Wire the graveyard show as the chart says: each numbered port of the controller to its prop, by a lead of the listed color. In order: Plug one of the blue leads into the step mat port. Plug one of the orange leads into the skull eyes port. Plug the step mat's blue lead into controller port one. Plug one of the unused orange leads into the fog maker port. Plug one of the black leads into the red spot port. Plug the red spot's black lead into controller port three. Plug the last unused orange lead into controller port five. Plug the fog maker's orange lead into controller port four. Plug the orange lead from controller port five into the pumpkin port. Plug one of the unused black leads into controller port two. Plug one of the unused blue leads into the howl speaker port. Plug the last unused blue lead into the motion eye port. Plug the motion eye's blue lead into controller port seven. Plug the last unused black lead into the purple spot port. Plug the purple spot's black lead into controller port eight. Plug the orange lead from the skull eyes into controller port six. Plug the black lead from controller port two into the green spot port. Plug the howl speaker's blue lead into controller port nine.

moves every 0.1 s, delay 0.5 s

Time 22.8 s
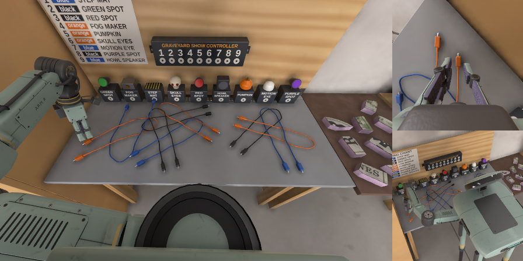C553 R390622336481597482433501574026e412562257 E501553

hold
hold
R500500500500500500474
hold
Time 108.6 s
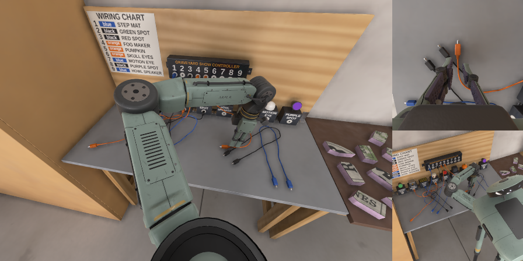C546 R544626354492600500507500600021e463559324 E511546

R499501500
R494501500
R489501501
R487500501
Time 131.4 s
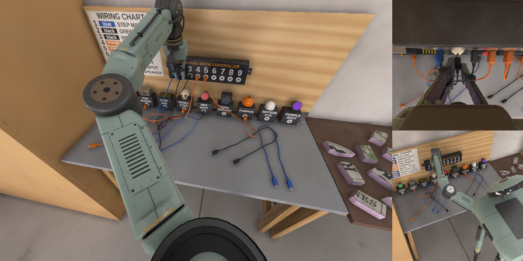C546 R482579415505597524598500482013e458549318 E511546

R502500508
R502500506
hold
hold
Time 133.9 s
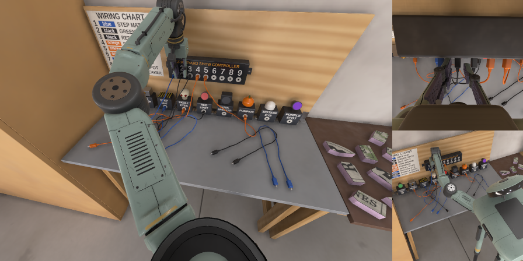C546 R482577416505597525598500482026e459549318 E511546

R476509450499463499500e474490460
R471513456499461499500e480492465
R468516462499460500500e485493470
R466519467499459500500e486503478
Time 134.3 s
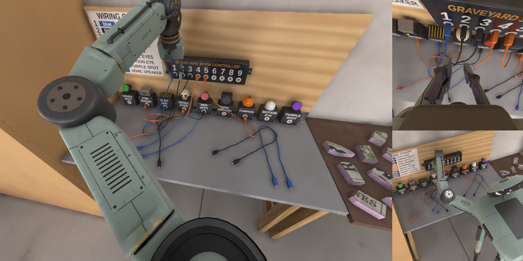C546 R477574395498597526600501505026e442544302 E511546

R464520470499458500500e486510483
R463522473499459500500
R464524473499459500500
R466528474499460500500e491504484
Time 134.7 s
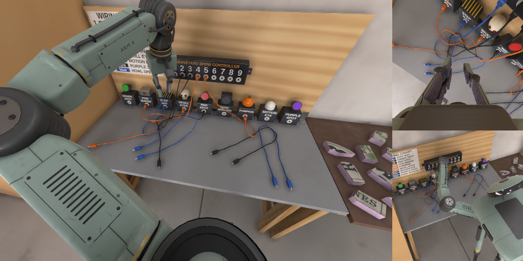C546 R466579376485596521582500558026e432540286 E511546

R469533477500461500500e492506486
R475540482500464500500e492512492
R481547485499466500500e493515497
R489545491500473501500
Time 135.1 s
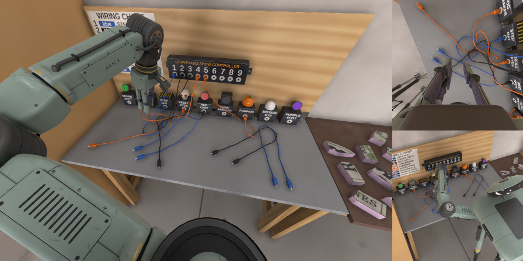C546 R450588363476597508533500595026e426544278 E511546

R495541496500480501500
R499530499500489500500
R500519500
R501509500
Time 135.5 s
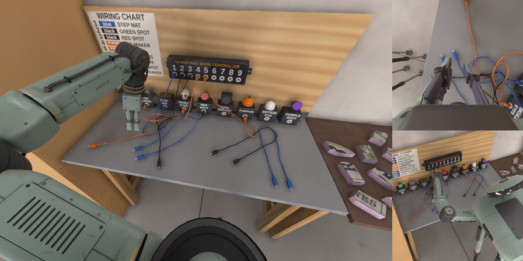C546 R439605355475597493478501597026e423549274 E511546

R501503500
hold
hold
hold
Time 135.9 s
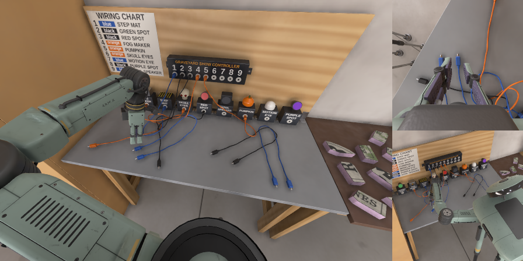C546 R437619354477597489459501591026e421555275 E511546

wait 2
R500508501500496501500
R500517501500493501500
R500522501500495501500e500507505
R500522500
R500517500
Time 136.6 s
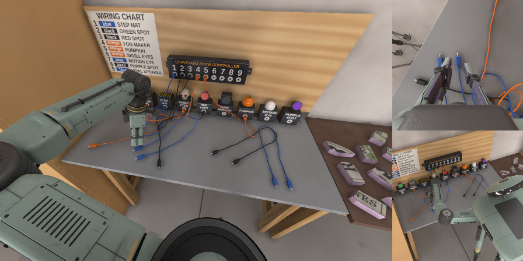C546 R438620354477597489460501592026e421555275 E511546

R500511500
R500507500
hold
hold
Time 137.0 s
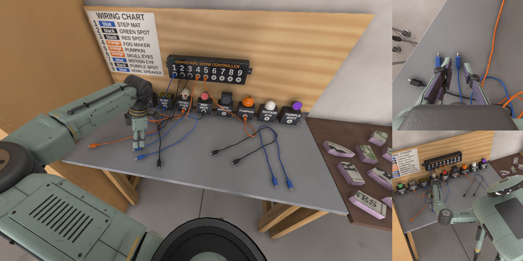C546 R438627354476596487454500589026e421559277 E511546

R500500500500500500474
hold
hold
hold
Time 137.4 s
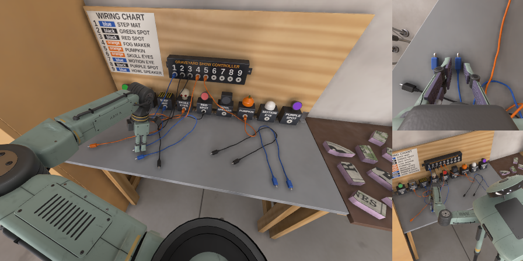C546 R438632354476596487454500589026e421561278 E511546

hold
hold
hold
hold
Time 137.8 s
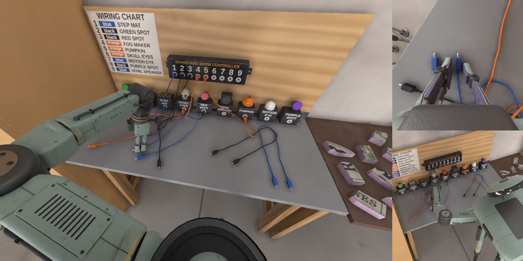C546 R438632354476596487454500589018e421561278 E511546

hold
hold
R500491500
R500480500
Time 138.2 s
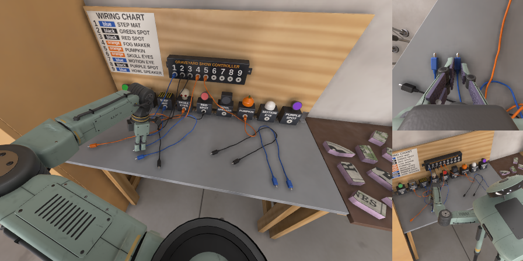C546 R438632354476596487454500589013e421561278 E511546

R500463500500503500500e503480495
R501448500500508500500e505473493
R503439500500516500500e506471491
R507440501500522500500e507473491
R522449503499527500500e508477497
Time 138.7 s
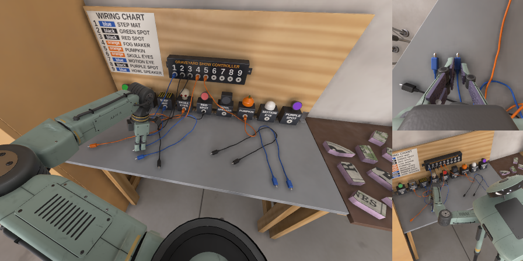C546 R438629354476596487454500589013e421559277 E511546

R539462504499531500500e508484504
R551483505499533501500e507493510
R556500506500534501500e505501514
R556510506500535500500e504507517
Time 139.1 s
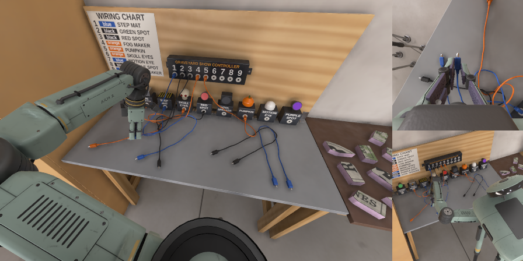C546 R438606354474596492470499595013e423547273 E511546

R555512506500535499500e504509518
R555513506500535499500e505511520
R555513505500536500500e506511522
R554512505500535500500e508512524
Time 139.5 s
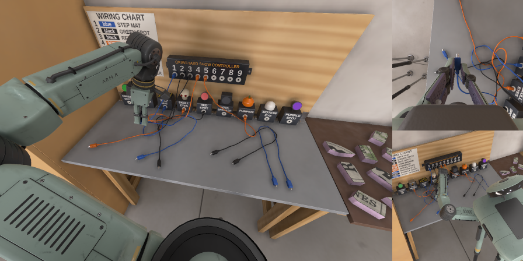C546 R456594356472596505516500599013e426543277 E511546

R556512506500536499500e510513526
R557513506500535499500e513514528
R557514506500533500500e516513530
R557518510500532500500e520513532
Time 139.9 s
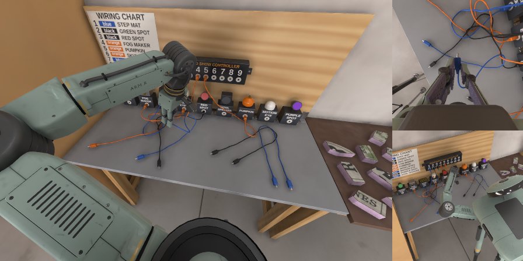C546 R480598358478596518564500577013e429547286 E511546

R554522516501530499500e522517532
R546530526501527499500e522523531
R538537536500524499500e524527531
R528536547500515499500e526527529
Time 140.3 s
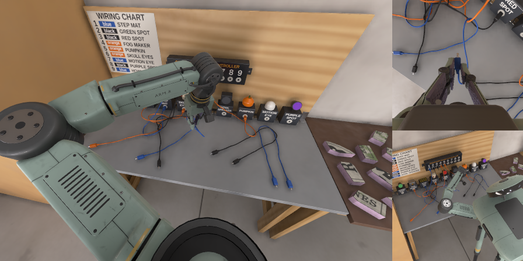C546 R505604361490596527594500534013e435552299 E511546

R520529552e530521527
R513519550e528515522
R508510542e522508515
R504505530
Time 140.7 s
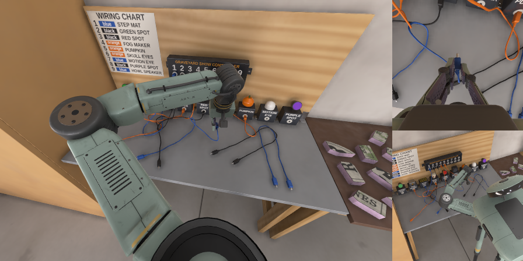C546 R527615370502596528600501490013e446561313 E511546

R502502519
R499500509
R498499503501500500500
hold
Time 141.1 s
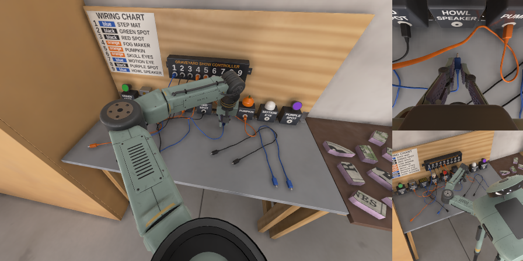C546 R535626390505596527598500481013e458568323 E511546

hold
hold
R500500500
hold
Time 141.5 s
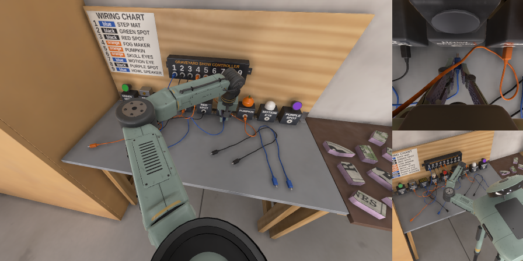C546 R536627397505596528598500482013e461569325 E511546

hold
R500500504498500501500
R501500508496500501500
R502501509
R502500508
R501500508
R501500508500501500500
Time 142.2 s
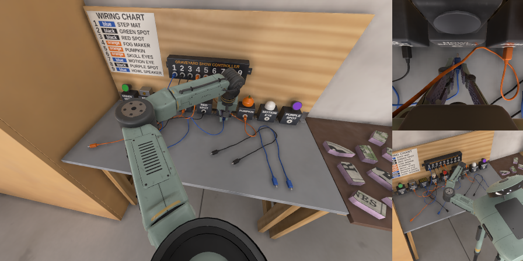C546 R536627397505596528598500482013e462569325 E511546

R501500508
R501500509
R502500509
hold
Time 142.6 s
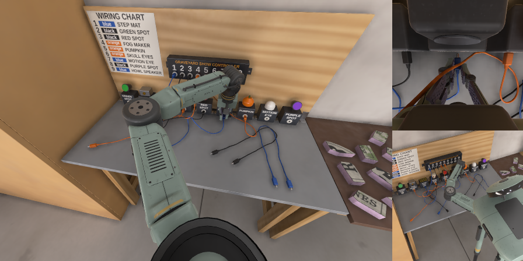C546 R537627401505597525598500482013e465570327 E511546

R501500506
hold
hold
R500500501
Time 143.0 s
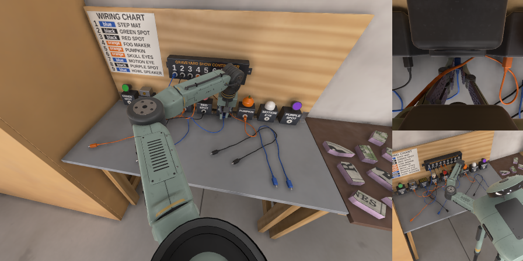C546 R537627403504597523598500481013e467570328 E511546

R499500498e494497497
R499500497e496496498
hold
hold
R500500500500500500500
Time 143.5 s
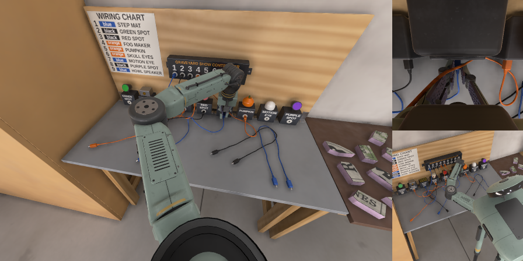C546 R537627403504597524598500481013e467570328 E511546

hold
hold
hold
R500500499500500500513
hold
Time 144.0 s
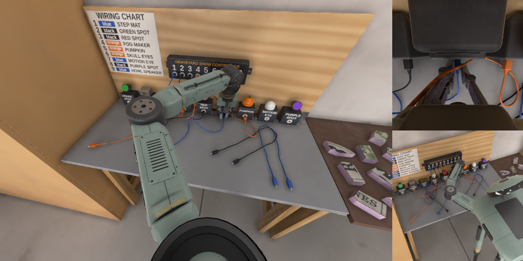C546 R537627403505597526598500481013e466569327 E511546

hold
hold
hold
hold
R499497499
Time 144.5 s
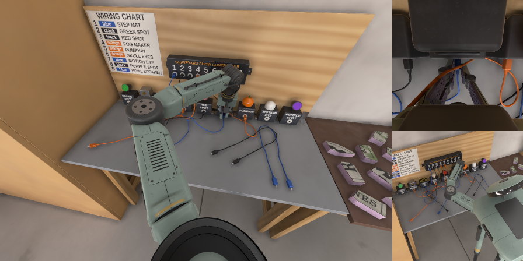C546 R537627403505597526598500481014e466569327 E511546

R499490495499500500500
R499479488
R501466479
R505458469e490475490
R512457459500503500500e490474489
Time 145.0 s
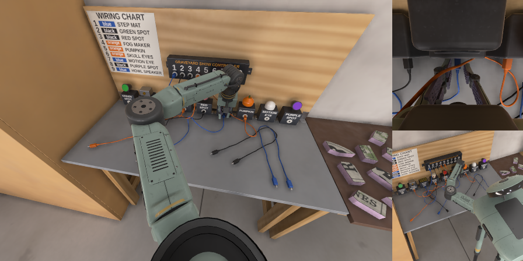C546 R537627403505597526598500481026e466569327 E511546

R518463453499510500500e493479491
R522469452499520500500e493485492
R523474453499529500500
R524477454499534500500
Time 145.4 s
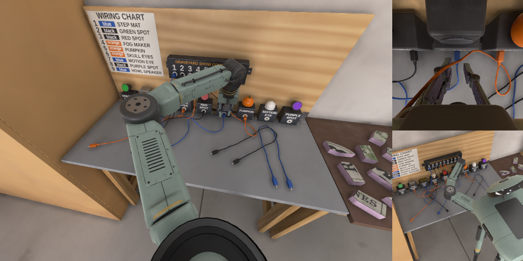C546 R537616396505597525598500481026e462562324 E511546

R523480457499537500500
R522482460499538500500e502502502
R522482460499539500500e506502504
R521482461499539500500e510505507
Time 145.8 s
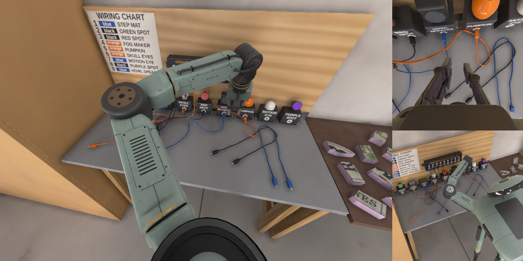C546 R545600376510597524592500461026e459555321 E511546

R520482462499540500500e513507509
R519483463499541500500e518506511
R519483463499541500500e521505512
R519484464499539500500e524503512
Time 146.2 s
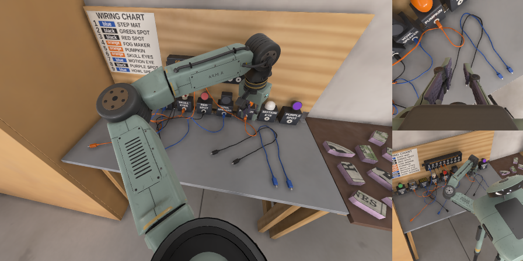C546 R554592358521597516559500419026e459556321 E511546

R520486462499540500500e528502512
R520491462499540500500e525494508
R518502464499540500500e524496507
R514519470499538500500e523512510
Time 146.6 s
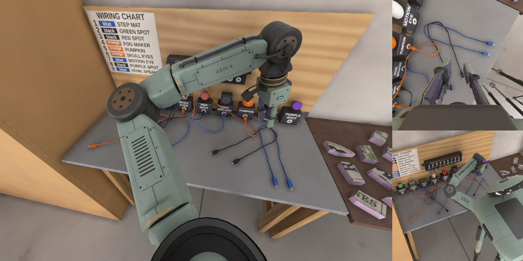C546 R563584342526597501503500400026e466558325 E511546

R510535478499538500500e516514508
R505544489499537500500e512519507
R501548495499536499500e510527507
R500551499499533499500e508528506
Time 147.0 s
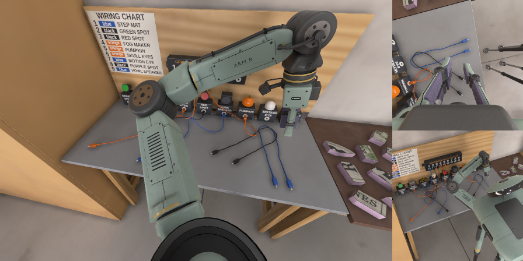C546 R571579325522597486446500416026e477557329 E511546

R499550500500530500500e505515503
R499543500501523500500e504512502
R499534500501515499500e503515502
R500523500500507499500e501513501
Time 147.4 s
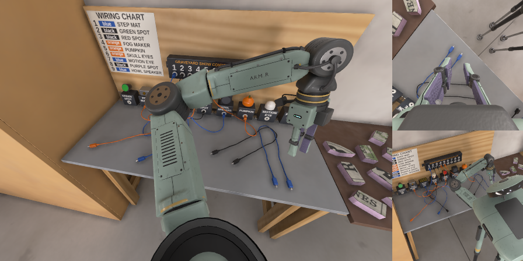C546 R575594317510596476409499458026e483566333 E511546

R500514500
hold
hold
R500500500
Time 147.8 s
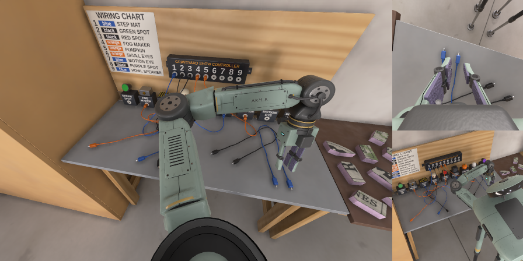C546 R574615317500596473400499497026e485574334 E511546

hold
hold
hold
hold
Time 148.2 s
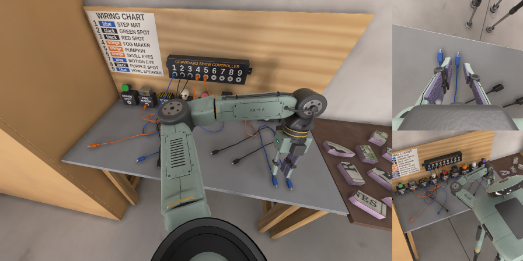C546 R574620317500596473400500501026e485576334 E511546

hold
R501508499500503501500
R501517498500505501500
R501522499499504500500
R501520500
R500517500e499506499
R500511499
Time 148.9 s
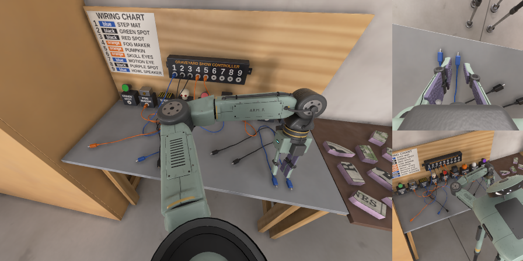C546 R574621317499596473400500502026e486577334 E511546

R499507500501500500500
hold
hold
R500500500500500500474
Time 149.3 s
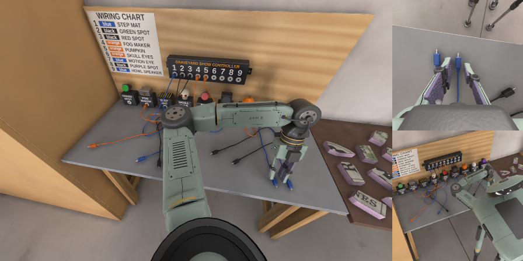C546 R575629317498596472400500506026e486581334 E511546

hold
hold
hold
hold
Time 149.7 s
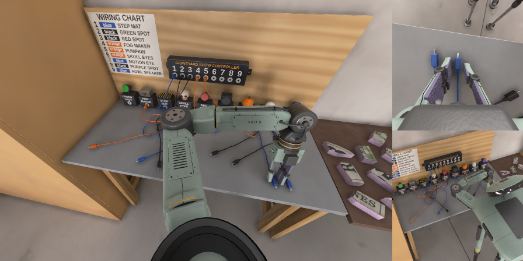C546 R574633316498596473400500506026e486583334 E511546

hold
hold
hold
R500489500
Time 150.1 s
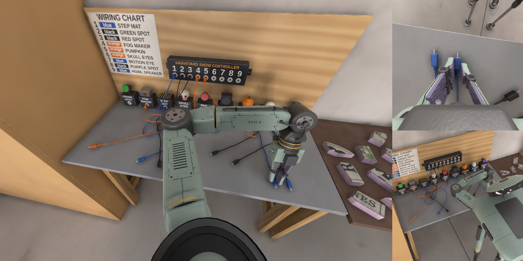C546 R574633317498596473400500506013e486583334 E511546

R500477500500499500500
R501463500500494500500e499479500
R501453500500487500500e497474499
R502448504500475500500e492471497
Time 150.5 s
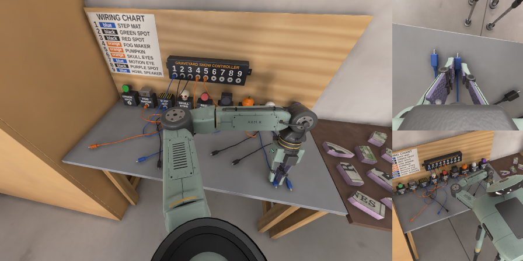C546 R574633317498596473400500506013e486583334 E511546

R503453509500465500500e487470495
R505463519500460500500e485472493
R507472527500457500500e488476493
R509485533499457500500e490482494
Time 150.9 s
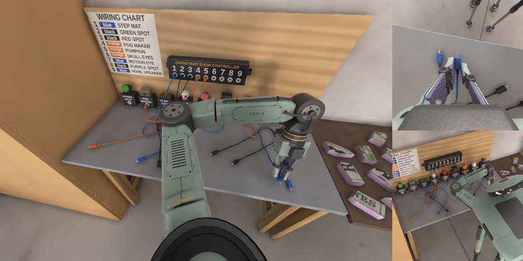C546 R575618317501596473400500496013e485575334 E511546

R510495536500457500500e492485495
R509502536501456500500e494486495
R508506535501456500500e496486495
R508507535501456500500e500485496
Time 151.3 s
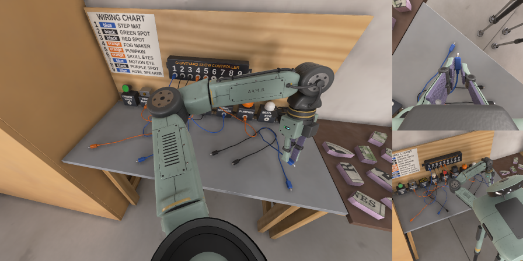C546 R577601324515596478418499442013e480563331 E511546

R508508535501456500500e504485497
R509508535501456500500e509484498
R509508536501456500500e514485499
R508509536501457500500e518498504
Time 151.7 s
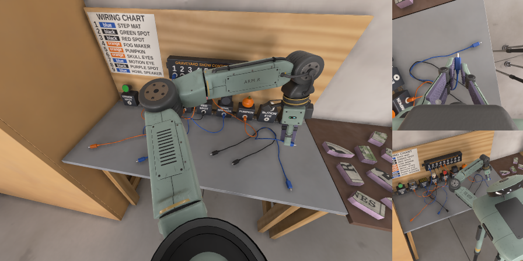C546 R581601339525597491471499404013e478556329 E511546

R508511535501457500500e522504506
R508516537501456501500
R508520537501457501500
R507528534501461500500
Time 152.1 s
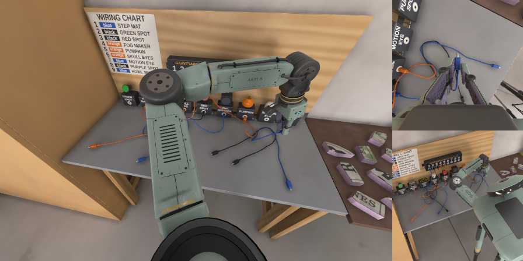C546 R585604355524597508536499407013e482550329 E511546

R506535531501465500500e529511506
R505537527501477500500e525513505
R504534524501489501500
R503524518
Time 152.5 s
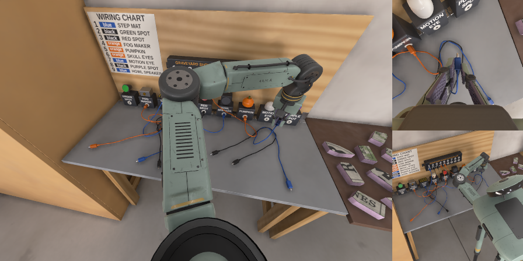C546 R588610371513597521585499447013e493551331 E511546

R503511512
R501505506
hold
hold
